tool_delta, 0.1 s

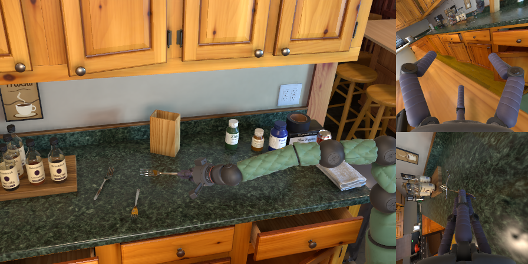R -15 1026 1339, -72 44 54, 70 49 52, 10. L 718 997 678, -89 7 45, 44 -11 89, 102. Camera 1133, 2 53 85, 100 -4 0

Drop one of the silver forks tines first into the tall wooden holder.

R507485497503503475490 L500500500500500500500
